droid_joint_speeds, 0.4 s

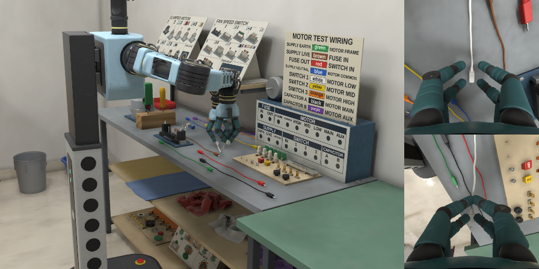R joints 71 79 -84 128 79 -82 63, 368 -292 937, 0 0 -100, 97 -24 0, 0, tips 18 -2 131, 19 7 133, -19 11 130, -19 -10 129. L joints 69 15 -92 76 72 -79 44, 481 24 841, -1 1 -100, -94 33 1, 20, tips 19 18 131, 19 -18 131, -19 -18 131, -19 18 131. Torso joints 740. Base. Camera -387 -1833 1437, 38 88 -27, 92 -39 1

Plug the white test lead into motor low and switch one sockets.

[0.00, 0.00, 0.00, 0.00, 0.00, 0.00, 0.00, 1.00, 0.000, 0.000, 0.000, 0.000, 0.000, 0.000, 0.000, 0.000, 0.000, 0.000, 0.000, 0.000, -0.02, -0.04, -0.09, -0.10, 0.02, 0.12, -0.02, 0.83, 0.000, 0.000, 0.000, 0.000, 0.000, 0.000, 0.000, 0.000, 0.000, 0.000, 0.000, 0.000, -0.001, 0.000, 0.000, 0.000]
